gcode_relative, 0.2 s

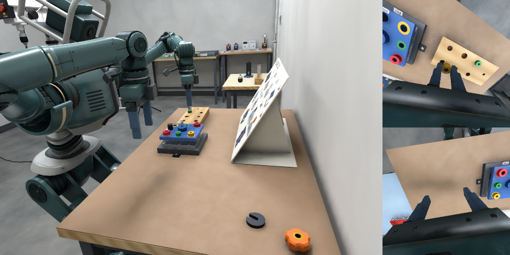R 359 -193 164, -1 0 -100, -10 99 0, 81. L 370 212 115, 0 0 -100, -26 97 0, 21. Base. Camera 658 -741 395, -27 89 -37, 96 26 -7

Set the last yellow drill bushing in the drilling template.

T2 G91 G1 X-8.4 Y-43.0 Z2.6 A0.0 B0.0 C0.0 S0.5
